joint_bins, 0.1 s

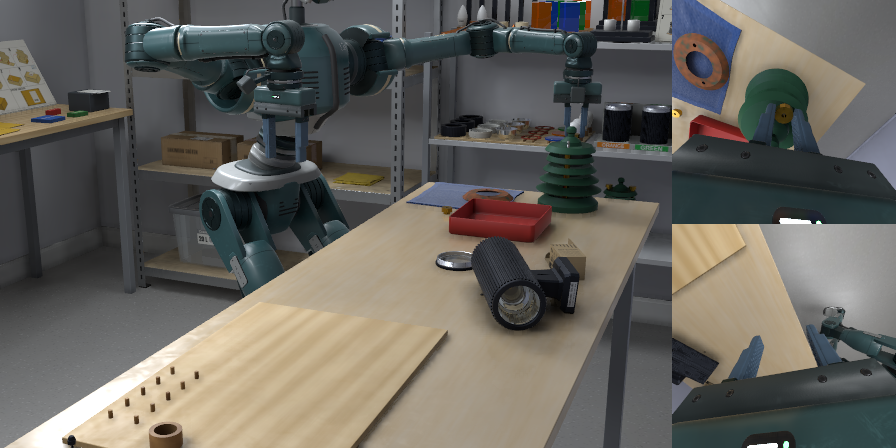R joints 131 67 -124 94 -75 94 103, 443 -409 989, 0 0 -100, -99 -17 0, 61. L joints 107 59 -109 68 100 -90 -49, 521 462 930, 0 0 -100, 84 55 0, 24. Torso joints 315. Base. Camera 1691 -1503 1311, -69 67 -27, 70 71 -1

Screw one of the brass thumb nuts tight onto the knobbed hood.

128 128 128 128 128 129 128 141 132 128 122 128 131 130 83 0 127 128 128 128
